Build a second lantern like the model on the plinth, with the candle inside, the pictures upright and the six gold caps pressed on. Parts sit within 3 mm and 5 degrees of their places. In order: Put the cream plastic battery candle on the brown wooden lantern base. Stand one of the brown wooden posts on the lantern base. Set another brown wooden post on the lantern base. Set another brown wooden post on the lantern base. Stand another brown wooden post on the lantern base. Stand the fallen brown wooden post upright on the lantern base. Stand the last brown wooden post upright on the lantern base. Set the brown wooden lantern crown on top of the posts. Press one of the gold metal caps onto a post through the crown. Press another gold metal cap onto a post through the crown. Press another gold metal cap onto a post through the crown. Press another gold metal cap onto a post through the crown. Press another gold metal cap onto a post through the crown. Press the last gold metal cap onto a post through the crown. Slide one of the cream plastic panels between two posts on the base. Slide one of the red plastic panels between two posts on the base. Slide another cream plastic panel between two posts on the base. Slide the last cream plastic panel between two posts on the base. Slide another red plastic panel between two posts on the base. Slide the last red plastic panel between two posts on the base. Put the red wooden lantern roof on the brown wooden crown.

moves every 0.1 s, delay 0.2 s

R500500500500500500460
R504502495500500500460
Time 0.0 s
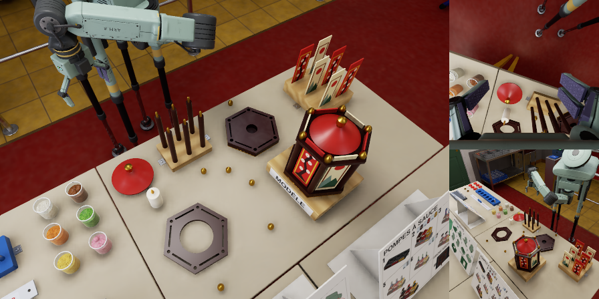C557 R404670411500600500558500582120e486636437

R510505486500500500460
R519508475500500500460
R525511466500500500460
R529513461500500500464
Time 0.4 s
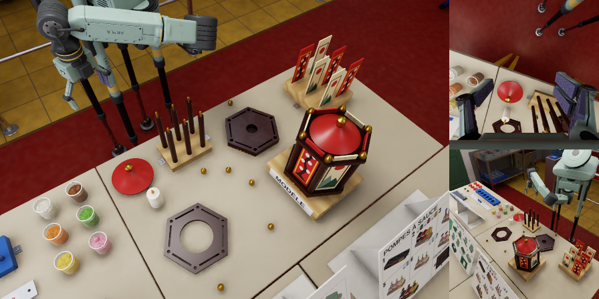C557 R407671407500600500558500582103e487637437

R531514459
R531514459
R530514459
R530514459e502502501
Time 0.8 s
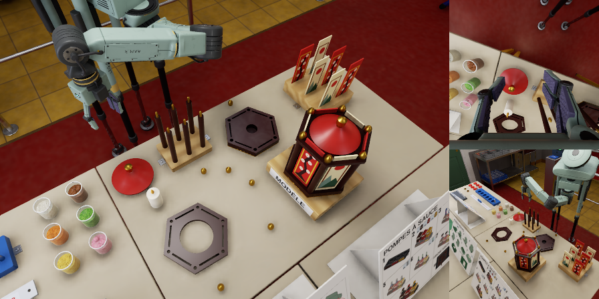C557 R419676391500600501558500582067e491644436

R531515458e500496502
R531513458
R531513458
R531514458
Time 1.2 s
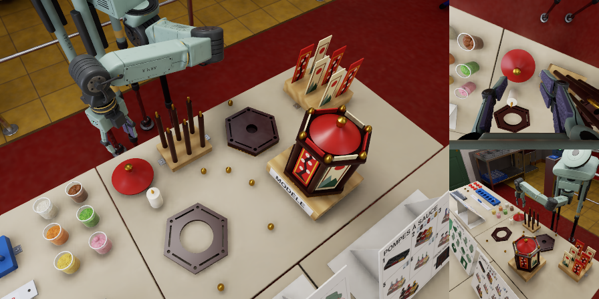C557 R432682374500600501558499582063e492646436

R531514458
R530515459
R527517462
R520521472
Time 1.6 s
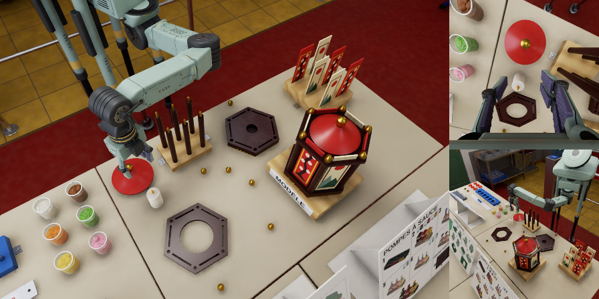C557 R445688357499600501558500582063e490650432

R510523485
R503518495499500499500
hold
R500501500
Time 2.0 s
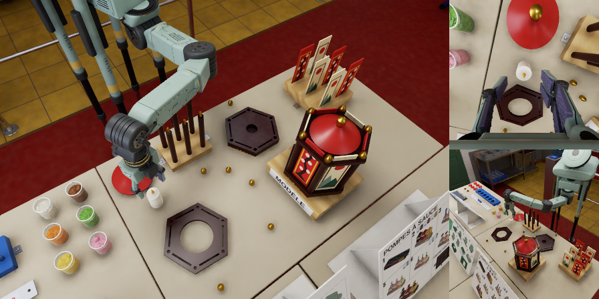C557 R452697347500600501558500582063e487655428

hold
hold
Re500494502
Re498484504
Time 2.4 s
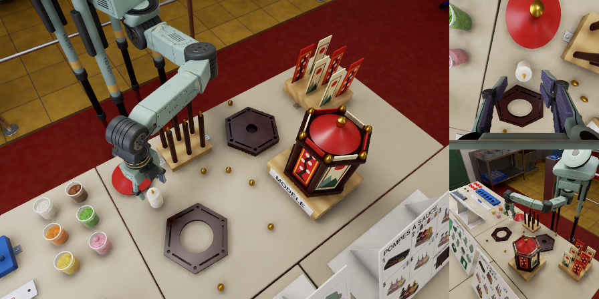C557 R452698347500600500558499582063e488655428

Re497479505
Re496480505
hold
hold
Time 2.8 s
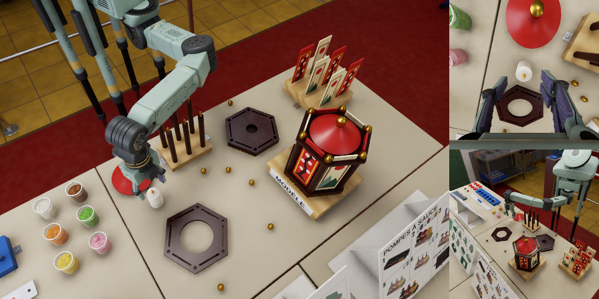C557 R452698347500600500557499582063e487650429

hold
R500511500
R500521499
R500531499
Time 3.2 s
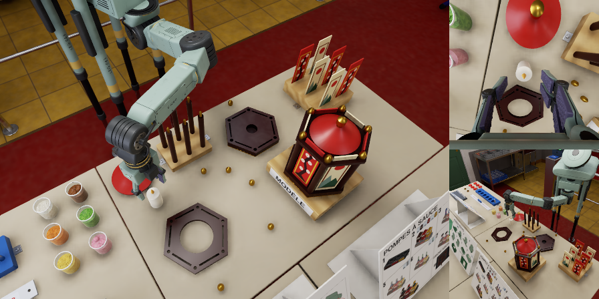C557 R452698347500600500558500582063e486647430

R500533499
R500533501
R501526500
R500515500
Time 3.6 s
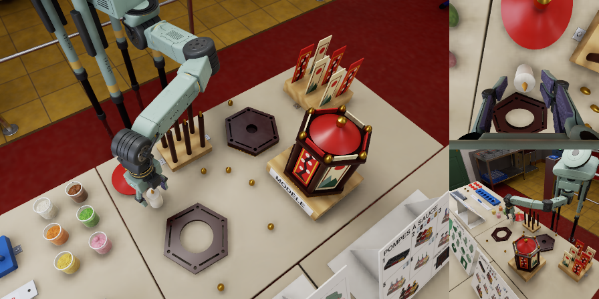C557 R452711347500600500558499582063e488653429

hold
hold
hold
R500500500500500500460
R500500500500500500460
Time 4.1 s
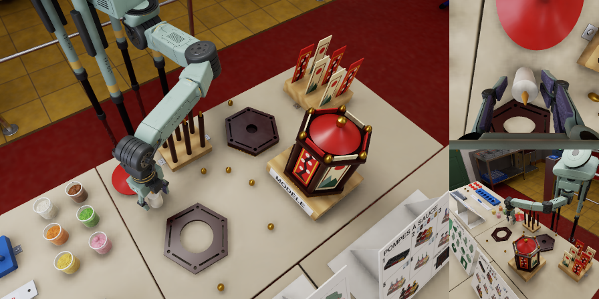C557 R452716347500600500558500582063e489656429

R500500500500500500460
R500500500500500500460
R500500500500500500460
R500500500500500500460
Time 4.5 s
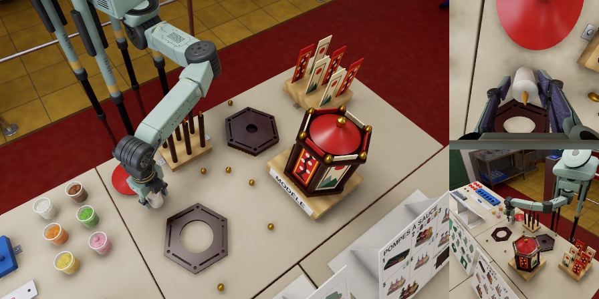C557 R452716347500600500558500582047e489656429

R500500500500500500490
R500500500500500500490
R500498500500500500490
R501489500
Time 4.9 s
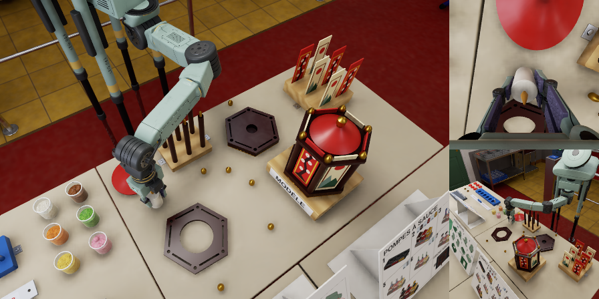C557 R452716347500600500558500582038e489656429

R503478501
R515473507
R529473514e515483521
R541479520
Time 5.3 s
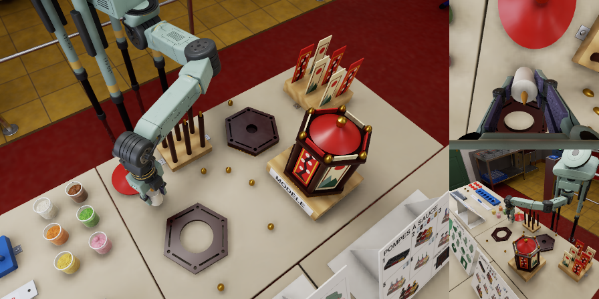C557 R453710347500600500558500582038e489654429

R545484522
R547487522
R548487522
R547488523
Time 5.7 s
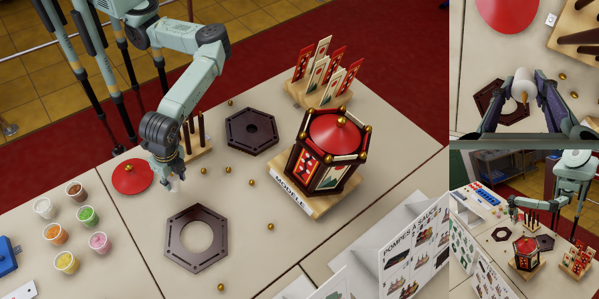C557 R470702356500600500558500582038e497649440

R547488523
R547490526
R545492529
R541495533
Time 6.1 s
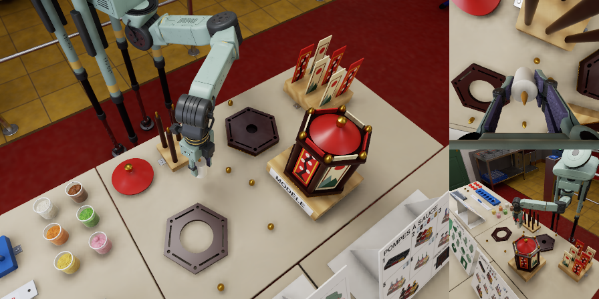C557 R489697365500600500558500582038e505647452

R539498538
R536502541
R532504543
R530506544
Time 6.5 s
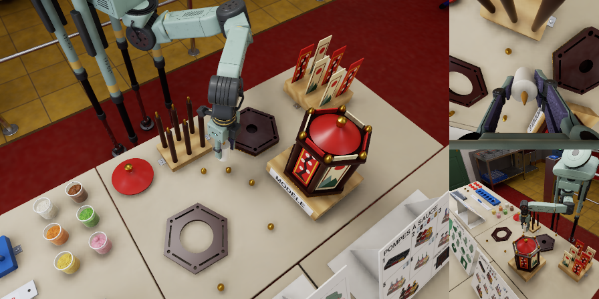C557 R506695380500600500558500582038e512646467

R529506544
R530507546e506502546
R529507545
R527509543
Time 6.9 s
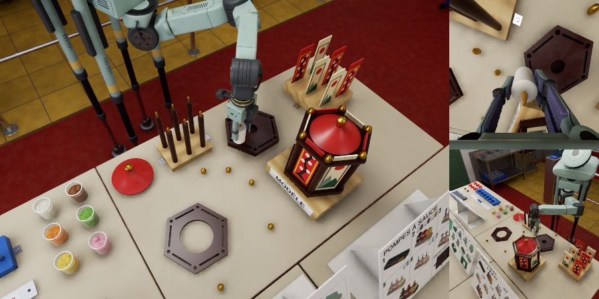C557 R519698398500600500558500582038e517648486

R525512539
R516517525
R507520511
R501515502
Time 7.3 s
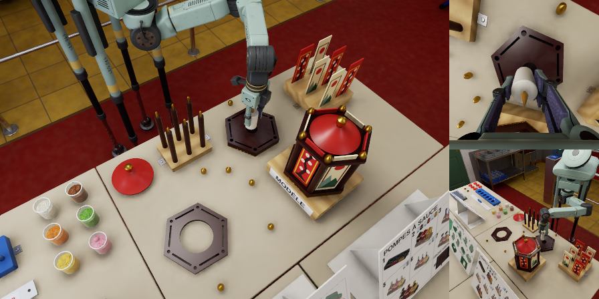C557 R530702415500600500557500582038e518650503

hold
hold
hold
R500507500
R500515500
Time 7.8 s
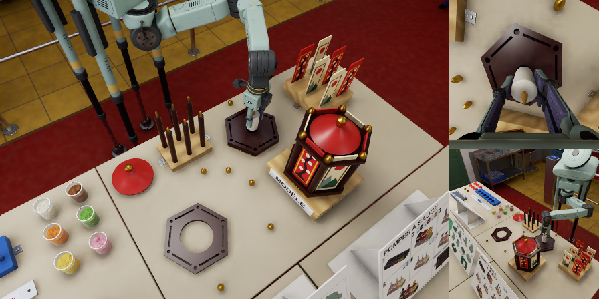C557 R530707417500600500558500582038e519653506

R500520500
R500519499
R500512500
hold
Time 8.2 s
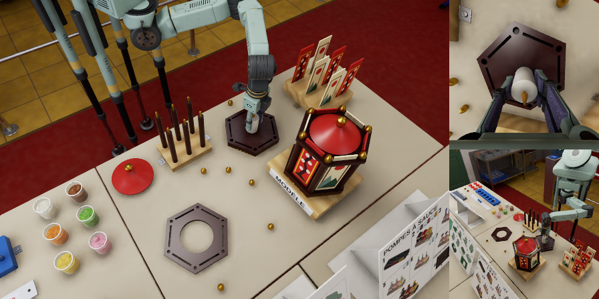C557 R530712417500600500558499582038e520655506

hold
R500500500500500500512
hold
hold
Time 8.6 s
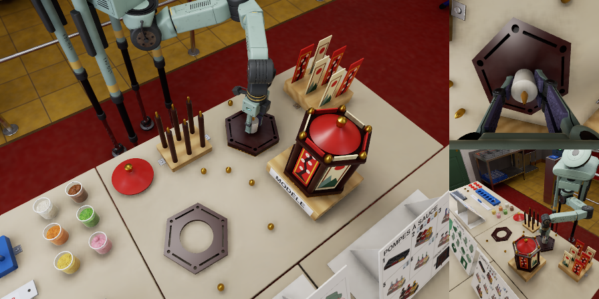C557 R530715416500600500558500582038e520657506

hold
hold
hold
hold
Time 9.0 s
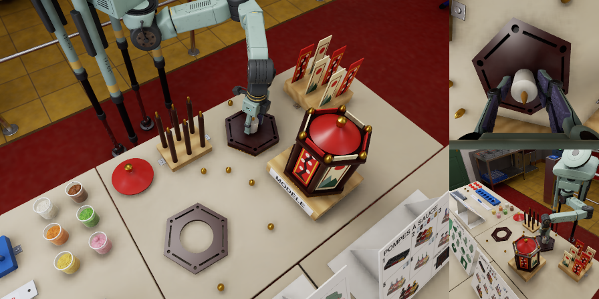C557 R530715416500600500558500582050e520657506

hold
R500489500
R500475500
R500459500
R498451499500499500500
R487452494500497500500
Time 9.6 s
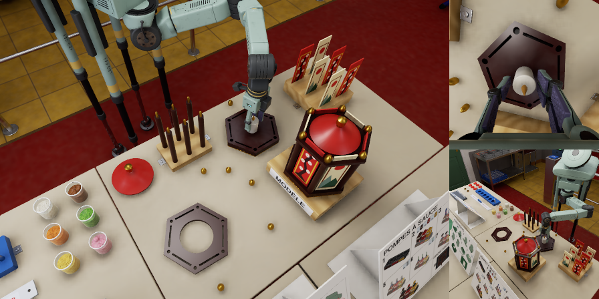C557 R530708417501600500558500582050e519654506

R475458489500494500500
R464465484500492501500
R458468482500490501500e490474482
R457470482500490500500e493482479
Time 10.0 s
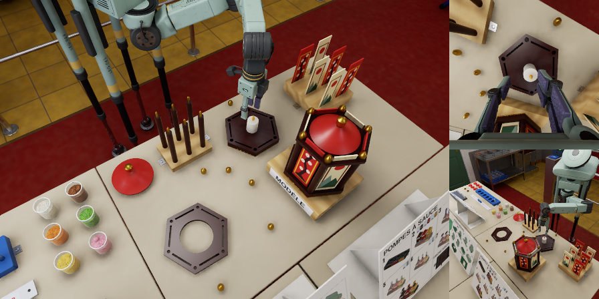C557 R524689414501600500552500585050e517645503

R458471482500490500500e496491476
R457470481500490501500
R458471481500490501500
R456471481500490500500e491489470
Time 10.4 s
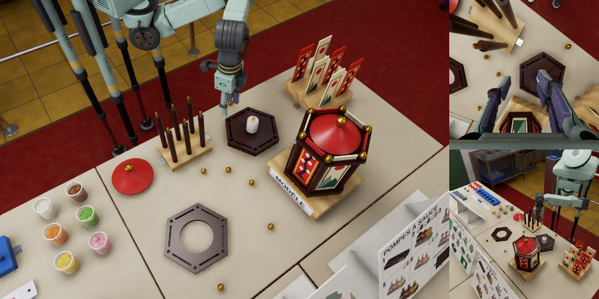C557 R506677406500600500540500592050e514638495

R459476483500491500500e492494471
R472494488500494500500
R487512495500497500500
R497514499500499501500
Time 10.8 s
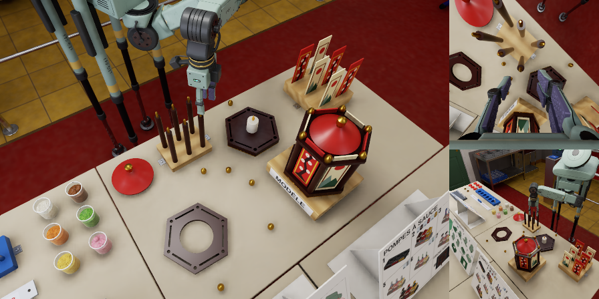C557 R489666398501600500527500596050e510632483

hold
hold
R500500500
R500502500
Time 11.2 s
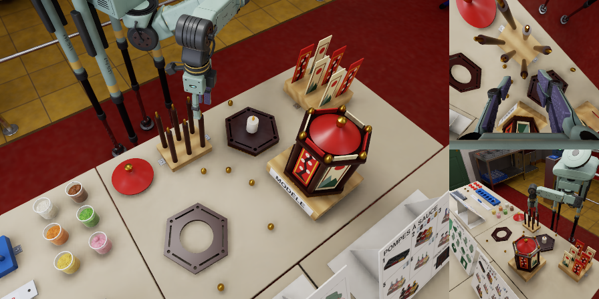C557 R487670398500600500525500597050e510633482

R500510500
R500520499
R501530499
R500535500
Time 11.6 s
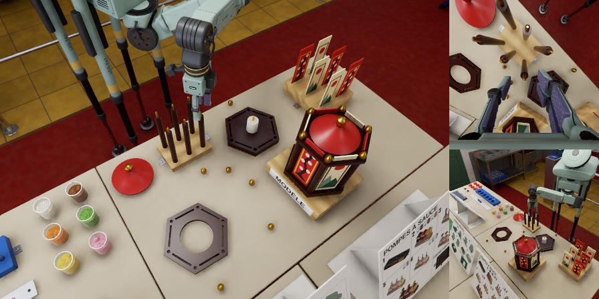C557 R487673398500600500525500597050e510634482

R500532501
R500525500
R500514500
hold
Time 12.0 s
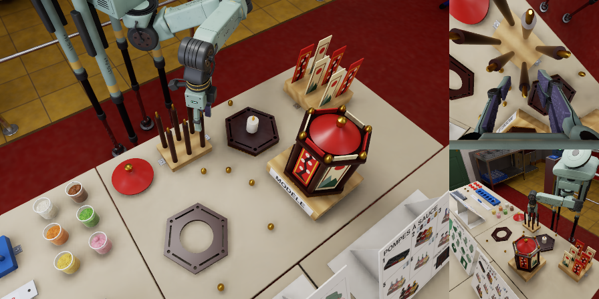C557 R487686398500600500525500597050e513640483

R500500500
hold
R500500500500500500460
R500500500500500500460
R500500500500500500460
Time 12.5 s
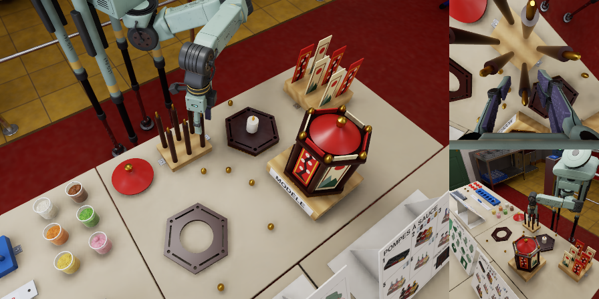C557 R487688398500600500525500597050e514641483

R500500500500500500460
R500500500500500500463
hold
hold
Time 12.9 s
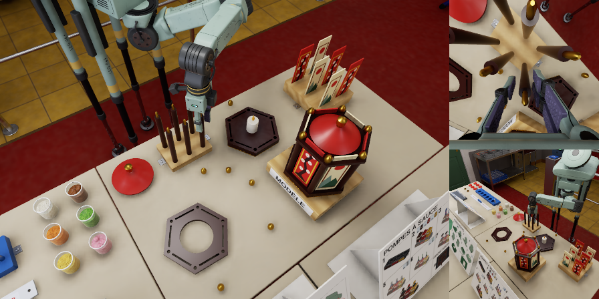C557 R487688398500600500525500597028e514641483

hold
R500498500
R500489500
R502478502
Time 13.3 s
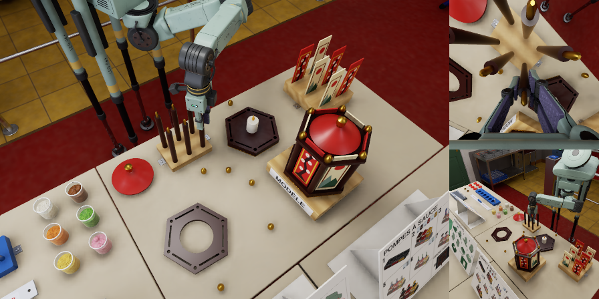C557 R487688398500600500525500597016e514641483

R508472510
R518473520
R527482530
R533492536
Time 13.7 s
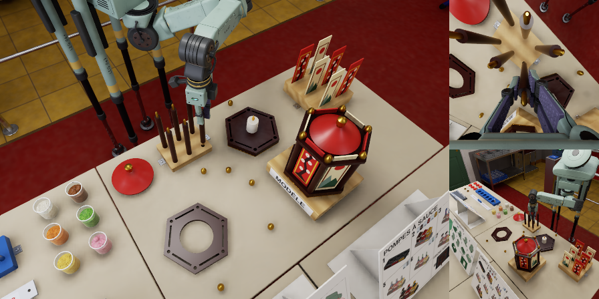C557 R488681399500600500526500597016e513639484

R536498538
R538499537e502507538
R542499533e500505533
R545498528e500507526
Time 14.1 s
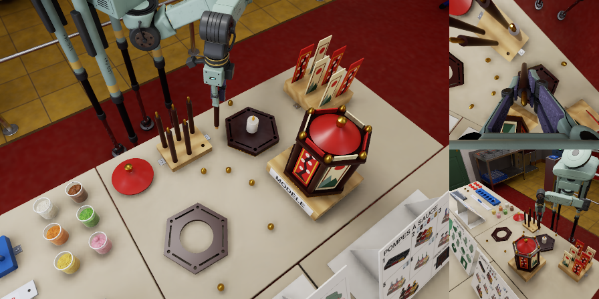C557 R501676413500600499526501597016e515640499

R548498520
R550498515
R551498510
R553499506
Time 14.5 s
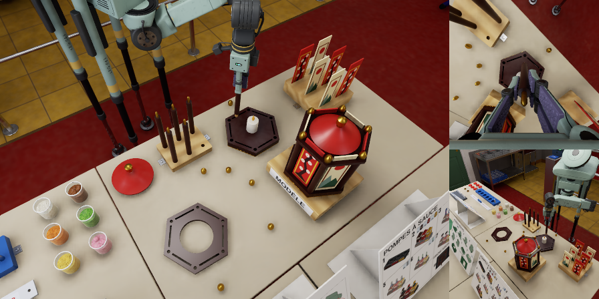C557 R520675425499600499526501597016e515643510

R551502504
R547505503
R530513502
R513518500
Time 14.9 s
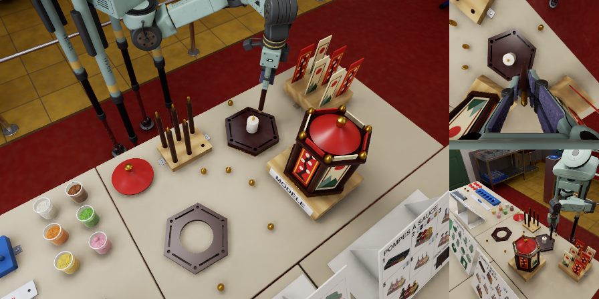C557 R541675428499600500526500597016e516646509

R503515499
R500505499
hold
hold
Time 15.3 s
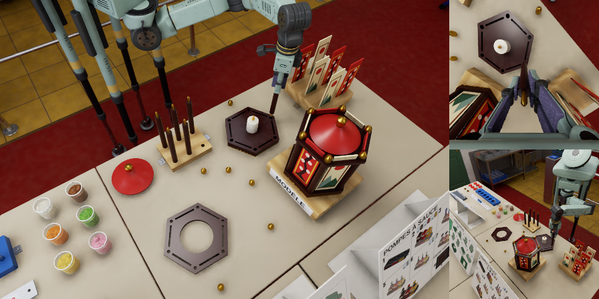C557 R549681429500600500525500597016e517649508

R500507500e498495503
R500515500e497493505
R500518500e498498507
R500518500
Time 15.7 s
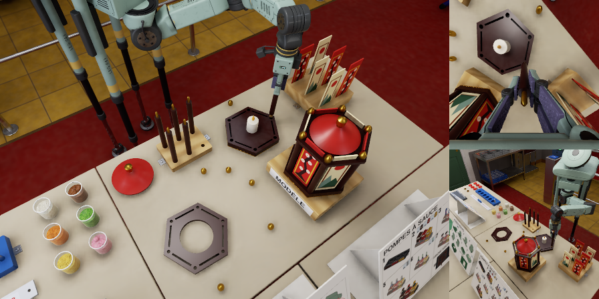C557 R549683429500600500525500597016e517648509

R500511500
hold
hold
R500501500500500500517
